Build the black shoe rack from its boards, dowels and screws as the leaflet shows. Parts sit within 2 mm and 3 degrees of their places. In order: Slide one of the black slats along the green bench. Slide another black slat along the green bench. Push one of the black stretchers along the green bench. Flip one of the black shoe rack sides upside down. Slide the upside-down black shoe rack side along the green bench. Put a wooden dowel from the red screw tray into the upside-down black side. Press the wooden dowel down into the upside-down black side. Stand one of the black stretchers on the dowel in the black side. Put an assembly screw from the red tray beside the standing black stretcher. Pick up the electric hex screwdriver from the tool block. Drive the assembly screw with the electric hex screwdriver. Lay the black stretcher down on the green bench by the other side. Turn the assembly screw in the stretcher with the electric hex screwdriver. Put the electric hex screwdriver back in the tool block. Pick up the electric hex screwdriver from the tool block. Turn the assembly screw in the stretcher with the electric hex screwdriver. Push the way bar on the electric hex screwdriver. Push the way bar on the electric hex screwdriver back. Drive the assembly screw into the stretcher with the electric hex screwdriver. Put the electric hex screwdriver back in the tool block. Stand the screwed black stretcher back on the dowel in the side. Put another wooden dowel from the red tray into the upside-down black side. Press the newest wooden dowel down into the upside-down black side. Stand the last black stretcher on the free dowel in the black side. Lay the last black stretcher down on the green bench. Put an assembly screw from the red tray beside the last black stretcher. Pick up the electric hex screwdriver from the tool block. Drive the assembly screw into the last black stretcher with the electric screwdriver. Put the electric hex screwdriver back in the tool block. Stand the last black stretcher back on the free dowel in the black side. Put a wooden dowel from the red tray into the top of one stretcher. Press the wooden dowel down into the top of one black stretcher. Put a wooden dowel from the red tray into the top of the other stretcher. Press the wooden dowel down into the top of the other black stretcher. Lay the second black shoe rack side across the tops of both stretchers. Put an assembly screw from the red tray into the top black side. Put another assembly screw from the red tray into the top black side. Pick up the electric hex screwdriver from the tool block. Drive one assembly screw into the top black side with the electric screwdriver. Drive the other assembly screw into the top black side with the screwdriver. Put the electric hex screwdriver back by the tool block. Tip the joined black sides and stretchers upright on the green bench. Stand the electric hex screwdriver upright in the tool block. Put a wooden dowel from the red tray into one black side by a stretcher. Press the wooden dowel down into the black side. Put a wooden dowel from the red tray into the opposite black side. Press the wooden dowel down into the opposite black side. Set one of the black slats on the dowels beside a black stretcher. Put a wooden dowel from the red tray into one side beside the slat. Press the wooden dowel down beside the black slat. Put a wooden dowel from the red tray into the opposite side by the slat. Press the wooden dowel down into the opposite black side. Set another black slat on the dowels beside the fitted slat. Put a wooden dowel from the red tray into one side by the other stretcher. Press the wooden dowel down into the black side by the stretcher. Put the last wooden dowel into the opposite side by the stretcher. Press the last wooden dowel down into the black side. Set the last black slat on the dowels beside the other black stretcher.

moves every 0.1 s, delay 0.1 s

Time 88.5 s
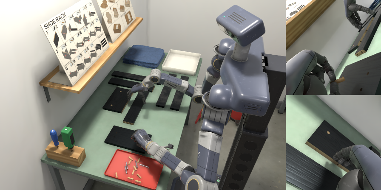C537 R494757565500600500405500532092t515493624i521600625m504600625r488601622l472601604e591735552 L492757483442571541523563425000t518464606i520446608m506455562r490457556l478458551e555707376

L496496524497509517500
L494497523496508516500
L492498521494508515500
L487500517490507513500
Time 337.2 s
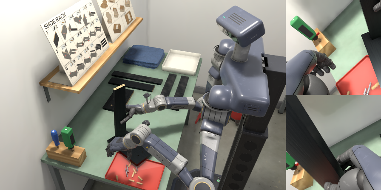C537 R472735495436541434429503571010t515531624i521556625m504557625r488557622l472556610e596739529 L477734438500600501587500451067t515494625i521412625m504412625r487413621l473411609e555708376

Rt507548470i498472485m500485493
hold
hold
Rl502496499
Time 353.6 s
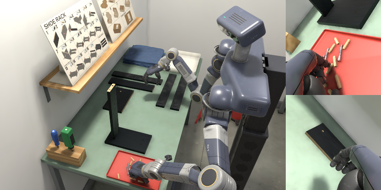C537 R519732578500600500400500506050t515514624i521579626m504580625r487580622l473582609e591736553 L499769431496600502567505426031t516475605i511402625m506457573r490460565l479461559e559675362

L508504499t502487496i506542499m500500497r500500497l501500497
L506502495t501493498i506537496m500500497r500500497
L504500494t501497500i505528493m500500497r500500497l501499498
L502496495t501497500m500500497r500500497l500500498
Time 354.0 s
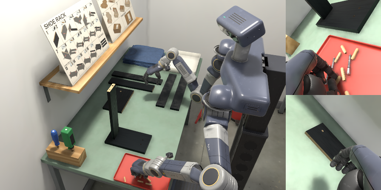C537 R519732578500600500400500506050t515514624i521579626m504580625r487580622l473582609e591736553 L501768432498600501567502426000t518458600i517444625m506457569r490460561l479460555e561675361

L500491498t501493498i501504495m500500497l500500498
L500490500t501493497m500500497r500499497l500500498
R502500501 L501492500t499513506i497460503m500500502r500500502l500500502
L501495500t498508507i496464498m500500508r500500507l500501506
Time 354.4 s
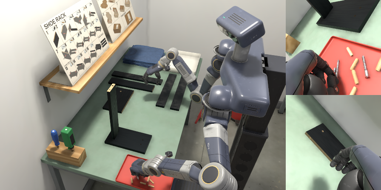C537 R518732578500600500400500506050t515514624i521579626m504580625r487580622l473582609e591736553 L501765431499600500567500425000t519451599i518450620m506457566r490460558l479460553e560671361

Lt498505506
Lt499500502i499494492
Lt500497500i500501492
Lt500497500i501504492
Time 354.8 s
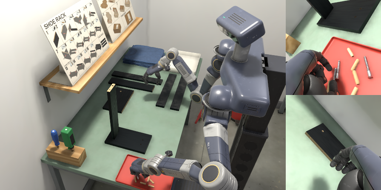C537 R519732578500600500400500506050t515514624i521579626m504580625r487580622l473582609e591736553 L501764430500600500567500425008t517460606i515417616m506457574r490460565l479461559e560670361

Lt500502500i501504492
Lt500506500i501505496
Lt500509500i501505498
Li501505500
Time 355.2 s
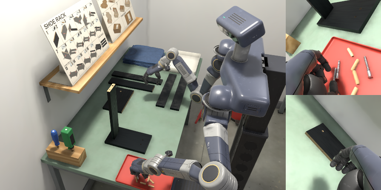C537 R519732578500600500400500506050t515514624i521579626m504580625r487580622l473582609e591736553 L501764430499600500567500425008t517462606i516423608m506457574r490460565l479461559e560670361

Li501505500
Lt500501500i500505500
Li500505500
Li500505500
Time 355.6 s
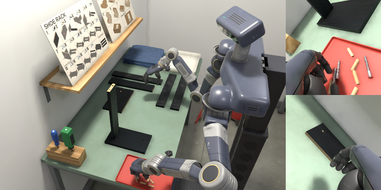C537 R519732578500600500400500506050t515514624i521579626m504580625r487580622l473582609e591736553 L501764430499600500567500425009t517467606i517429607m506457574r490460565l479461559e560670361

Li500505500
Lt500504500i501505500
Lt500505500i501505500
Li501505500
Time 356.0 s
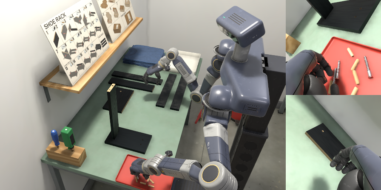C537 R519732578500600500400500506050t515514624i521579626m504580625r487580622l473582609e591736553 L501764430499600500567500425008t517469606i518435608m506457574r490460565l479461559e560670361

Li500505500
Li500505500
Li500505500
Li501505500
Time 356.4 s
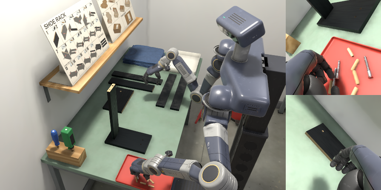C537 R519732578500600500400500506050t515514624i521579626m504580625r487580622l473582609e591736553 L501764430499600500567500425008t517472606i518441608m507457574r490460565l479461559e560670361

Li501505500
Li501505500
Lt500496499i500503498
Lt501487495i502510493m500500498r500500498l500499498
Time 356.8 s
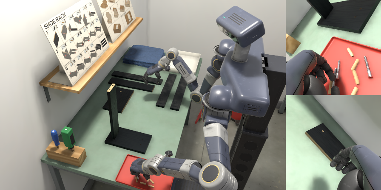C537 R519732578500600500400500506050t515514624i521579626m504580625r487580622l473582609e591736553 L501764430499600500567500425005t517472606i519447608m507457574r490460565l479461559e560670361

Lt500496500i500501500m500500501r500500501l500500501
Lt500497501l500500501
Lt500499502i499495504
L502500502501498499500t500504501i498487501
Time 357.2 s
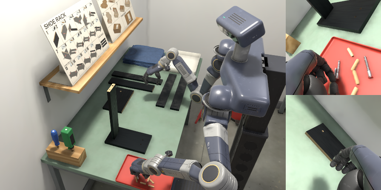C537 R519732578500600500400500506050t515514624i521579626m504580625r487580622l473582609e591736553 L501764430499600500567500425000t518465606i519449607m507457574r490460566l478461560e560670361

L502500504503496497500
L503499506505493495500i499492500
L504500507506490494500
L505500509507488493500
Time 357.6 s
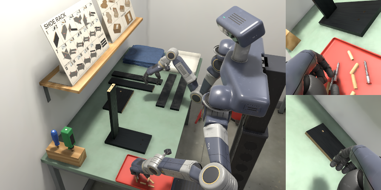C537 R519732578500600500400500506050t515514624i521579626m504580625r487580622l473582609e591736553 L502764433505600505572500431007t518469606i518438608m507457575r490460566l478461560e560672361

L505500509508488493500
L505501509508487492500
L505501508508487492500
L506501509508488493500
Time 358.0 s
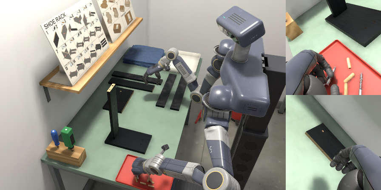C537 R519732578500600500400500506050t515514624i521579626m504580625r487580622l473582609e591736553 L504765437514597519584498446007t518469606i518438608m507457575r490460566l478461560e564677361

L506501509508488493500
L505501508507488493500
L505500508506490493500
L504500506505492495500
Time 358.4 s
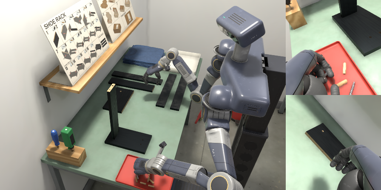C537 R519732578500600500400500506050t515514624i521579626m504580625r487580622l473582609e591736553 L506765441520592533592494462007t518469606i518438608m507457575r490460566l478461560e568684362

L503500504504494497500
L502500502502497498500
hold
hold
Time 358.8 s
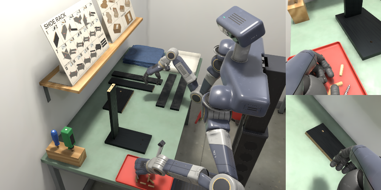C537 R519732578500600500400500506050t515514624i521579626m504580625r487580622l473582609e591736553 L507765443522590539594491468007t518469606i518438608m507457575r490460566l478461560e571687362

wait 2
L501502501
L502506501
L502510500
L501511500
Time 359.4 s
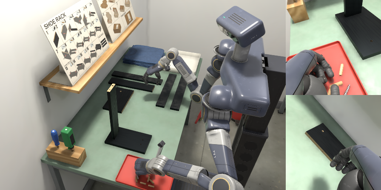C537 R519732578500600500400500506050t515514624i521579626m504580625r487580622l473582609e591736553 L507767443522590539594491468007t518469606i518438608m507457575r490460566l478461560e570688363

L501511500
L501509500500500501500
L502506500
L502505500
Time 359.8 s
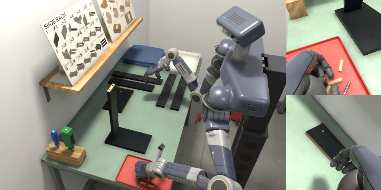C537 R519732578500600500400500506050t515514624i521579626m504580625r487580622l473582609e591736553 L507771443521590539594492468007t518469606i518438608m507457575r490460566l478461560e570690364

hold
hold
L502504500501500498500r499499500
Lt500499500i500501500
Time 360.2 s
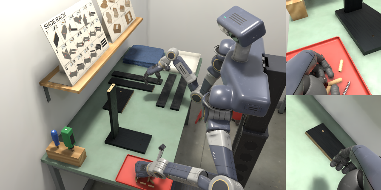C537 R519732578500600500400500506050t515514624i521579626m504580625r487580622l473582609e591736553 L507771443520590538595493468007t518469606i518438608m507457575r490460566l478461560e571691364

L502503500t500495500i501505500
L502501500r500500501
Li500505500
L502501501t500498500i500505500
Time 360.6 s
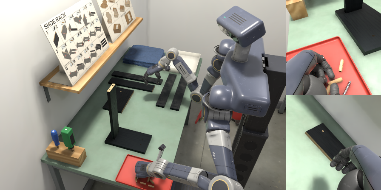C537 R519732578500600500400500506050t515514624i521579626m504580625r487580622l473582609e591736553 L507771443520590539595493468002t518465606i519441608m507457575r489460566l478461560e571690364

L502500501i500505500
Lt500499500i501505499
Lt500501499i500501499
Lt501498498i501502498m500500498r500499499l501500499
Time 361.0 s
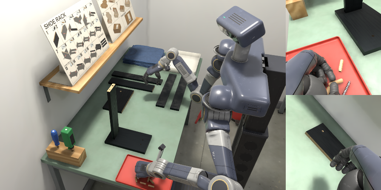C537 R519732578500600500400500506050t515514624i521579626m504580625r487580622l473582609e591736553 L507771443521590539594492468000t517464607i519446609m507457575r490460566l478461560e571690364

Lt501495497i501504497m500500497r501500497l501500497
L501500500m500500497
Li500505498m500500497r500500497
Lm500500497r500500497l501499497
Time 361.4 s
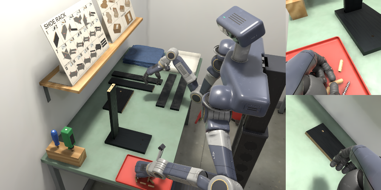C537 R519732578500600500400500506050t515514624i521579626m504580625r487580622l473582609e591736553 L507771443521590539594492468000t518465606i519446608m507457572r490460563l479461557e570690364

Lt500496498i500504499m500500497r500500497
Lm500500497r500500497
Li500503498m500500497r500499498l500500498
Lt500497499i500502499l500499498
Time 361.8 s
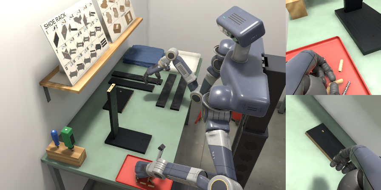C537 R519732578500600500400500506050t515514624i521579626m504580625r487580622l473582609e591736553 L507771443521590539594491468000t518465606i519446608m507457568r490460560l479460555e570690364

Lm500499499r499498500l500499499
Lm500499500l500500501
L501498500m500500501
L501496500e496494498
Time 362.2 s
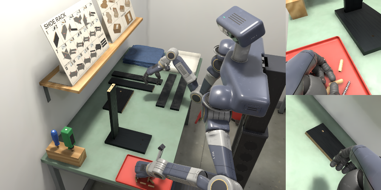C537 R519732578500600500400500506050t515514624i521579626m504580625r487580622l473582609e591736553 L507771443521589539594491468000t518465606i519446609m507456566r490459559l479459553e570690364

L501492500e492488497
L501488501e493485496
L502486504498501501500e498494499
L502488509494502503500e505510503
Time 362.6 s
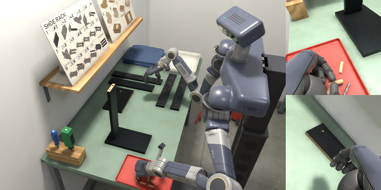C537 R518732578500600500400500506050t515514624i521579626m504580625r487580622l473582609e591736553 L507768443521589539594491468000t517464606i519446609m507457567r490458560l478460554e568685362

L501492515490502506500e507526508
L500495518487503508500e506539515
L499497520485503508500t500498499i500503498e502545520
L498497520484503509500t500498499i501503498
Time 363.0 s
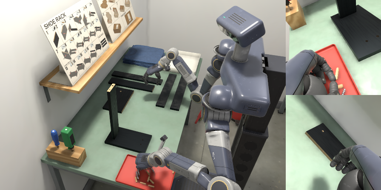C537 R519732578500600500400500506050t515514624i521579626m504580625r487580622l473582609e591736553 L507765448516595526594494466000t518462606i519448608m507457567r490458560l478460554e571695365

L499498517486503508500t500498499i501504498m500499499r500500499l500500499
L500499509t500497499m500499498r500499498l500499498
L501499502498500501500t500497499i500504499m500499498
Lt501496498i501504498m500500497r500499498l500499498
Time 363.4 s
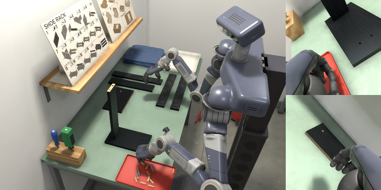C537 R518732578500600500400500506050t515514624i521579626m504580625r487580622l473582609e591736553 L506764454507599508593497463000t518461605i520450607m507456566r490458559l478459553e568708373

Lt500498499i500502499m500500497r500499498l500499498
Lt500498500m499500500r500500499l501500500
L501498500i500501500m500500502r500501502l501501502
L500495500m500500504r500501503e493494497
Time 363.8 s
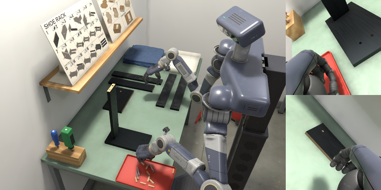C537 R519732578500600500400500506050t515514624i521579626m504580625r487580622l473582609e591736553 L506764454507600508593497464000t517461605i519450607m507456563r490457557l478458551e568708373

L497493499500500501500l500501502e488488494
L492493497500499503500i500502499e489489495
L485496494499499505500m500500501r500500501l501500501e494496498
L477500491499499506500l501500501
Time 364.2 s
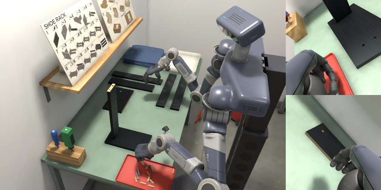C537 R519732578500600500400500506050t515514624i521579626m504580625r487580622l473582609e591736553 L504762453505600507593498464000t517461606i520450608m507456567r490458559l478460554e565704371

L472502489499498507500
L471503488499498508500
L471506489499498508500
L473511491499498508500
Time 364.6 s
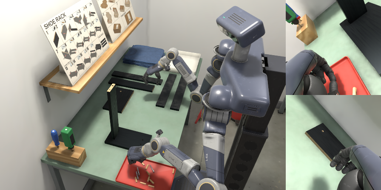C537 R519732578500600500400500506050t515514624i521579626m504580625r487580622l473582609e591736553 L492762449494600506594507466000t517461606i519450608m507456567r490458560l479460555e563705371

L480516495
L490519499i500501499
L496515501500500501500
L499509501
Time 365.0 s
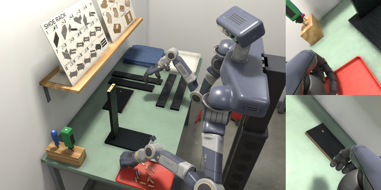C537 R519732578500600500400500506050t515514624i521579626m504580625r487580622l473582609e591736553 L482769446488599505594513468000t517461606i519450608m507456567r490458560l479460555e563709375

L499504501
L498501501
L497500502
L497499503
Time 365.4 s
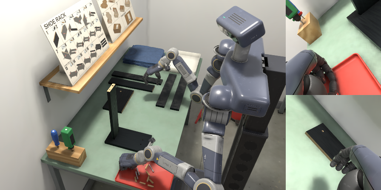C537 R519732578500600500400500506050t515514624i521579626m504580625r487580622l473582609e591736553 L481772447487599505594514468000t517461606i519449608m507456567r490458560l479460555e562711376

L497499504i500502499
L496499504
L495500504
L495500503
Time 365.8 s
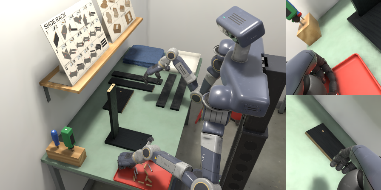C537 R519732578500600500400500506050t515514624i521579626m504580625r487580622l473582609e591736553 L479772448487599505594514468000t517461606i519449608m507456567r490458560l479460555e560712377

L495499503
L495499504
L495499504
L496500503
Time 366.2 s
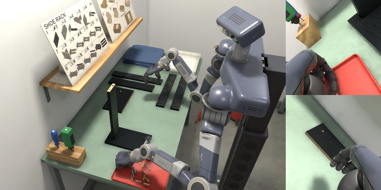C537 R519732578500600500400500506050t515514624i521579626m504580625r487580622l473582609e591736553 L477772450487599505594514468000t517461606i519449608m507456567r490458560l479460555e557712378

L496500503
L496499503
L496499503
L497500502
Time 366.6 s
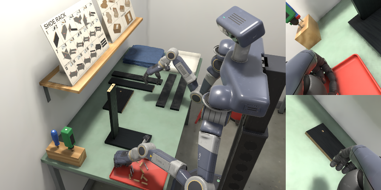C537 R519732578500600500400500506050t515514624i521579626m504580625r487580622l473582609e591736553 L474772451487599505594514468000t517461606i519449608m507456567r490458560l479460555e555713380

L498500502
L499499502
L501497501i500501499
L503495499
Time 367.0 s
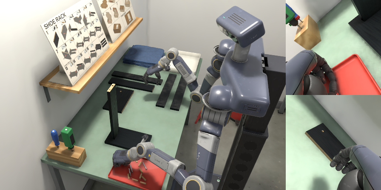C537 R519732578500600500400500506050t515514624i521579626m504580625r487580622l473582609e591736553 L473772452487599505594514468000t517461606i519449608m507456567r490458560l479460555e554713380

L506490498e501494495
L509486497e503492493
L511482497e504492492
L512479496e505491491
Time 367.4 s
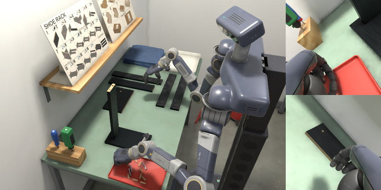C537 R519732578500600500400500506050t515514624i521579626m504580625r487580622l473582609e591736553 L475768451487599505594514468000t517461606i519449608m507456567r490458560l479460555e555711378

L512481496e504491492
L509485497e503493494
L506491499e501496497
L503496500e499498499
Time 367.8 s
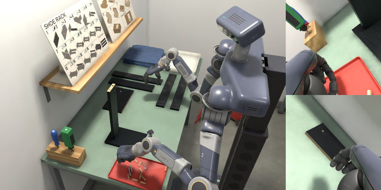C537 R519732578500600500400500506050t515514624i521579626m504580625r487580622l473582609e591736553 L479760450487599505594514468000t517461606i519449608m507456567r490458560l479460555e557708375

Le499500500
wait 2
Li500502499
hold
L500499500
hold
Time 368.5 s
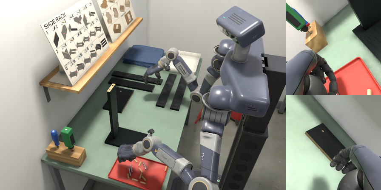C537 R519732578500600500400500506050t515514624i521579626m504580625r487580622l473582609e591736553 L480759450487599505594514468000t517461606i519449608m507456567r490458560l479460555e557707374

hold
hold
L505501499502501498500t500499499i500501499m500501501r500501501
L511503499504502494500t500503500i499495500m500501503r500501503l500500502
L517505499507503491500t500507502i499490500m500500505r500501505l500500503
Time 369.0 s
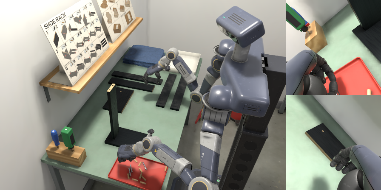C537 R519732578500600500400500506050t515514624i521579626m504580625r487580622l473582609e591736553 L480760450488599506594513467000t517461606i519449608m507456568r490458560l479460555e558707374

L521506500509504489500t500507501i498489501m499500505r500501505
L522506499510504488500i499493500r500500502
L523507499510505487500m500500502r500500501l500500501e493468487
L521506499509505488500i500499500m500500501e490468489
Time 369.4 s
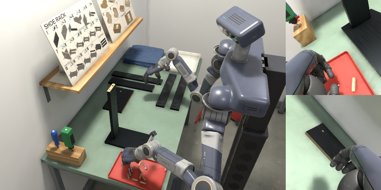C537 R519732578500600500400500506050t515514624i521579626m504580625r487580622l473582609e591736553 L489762450505598518593502463005t517468607i518438608m506456573r490460566l479460558e558698369

L517505499508503490500l500501501e489473493
L513504500506502492500e491482496
L509502500504502495500e494490499
L505501500l501501501e497494499
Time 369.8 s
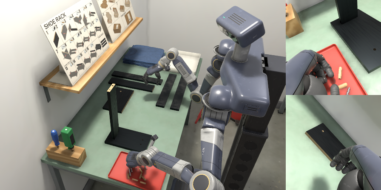C537 R519732578500600500400500506050t515514624i521579626m504580625r487580622l473582609e591736553 L497765450521593529591493458006t517468607i518437608m506457574r490460566l478460559e555687365

Le498498500
hold
hold
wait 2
L501502500
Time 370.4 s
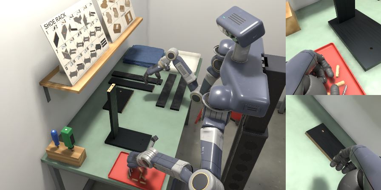C537 R519732578500600500400500506050t515514624i521579626m504580625r487580622l473582609e591736553 L498765450523593530590492457007t517469607i518437608m506457574r490460566l479461560e554686365

L502506500
L502509500500500499500
L501511500
L501511500
